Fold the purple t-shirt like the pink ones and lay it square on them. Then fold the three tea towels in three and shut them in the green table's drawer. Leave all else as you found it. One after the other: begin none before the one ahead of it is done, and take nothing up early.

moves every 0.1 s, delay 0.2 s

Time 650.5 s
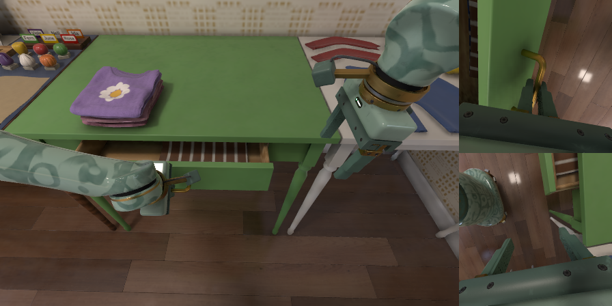C550 R546573311488599505500494600080e618516275 L461624321500589546500546411010e397541290 E500550

L499498523505499500500
L499498519
L499498518
L498498518
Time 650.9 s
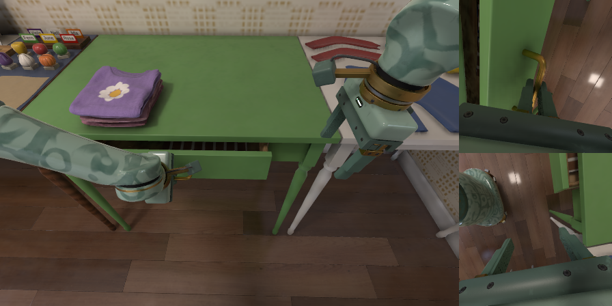C550 R546573311488599505500495600080e618515275 L461624330501585553500553415010e404533294 E500550

L498498517
L498498516
L498498515
L498498514
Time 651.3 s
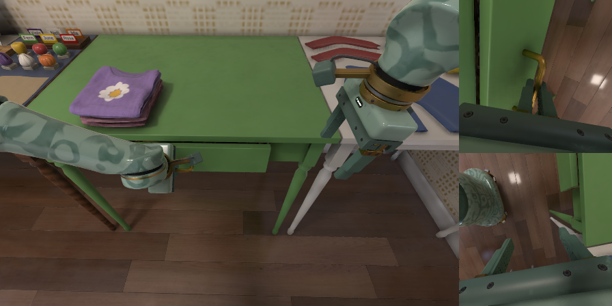C550 R546573311488599505500495600080e618515275 L461624336501585553500553415010e404533294 E500550

L498498512
L498498509
hold
hold
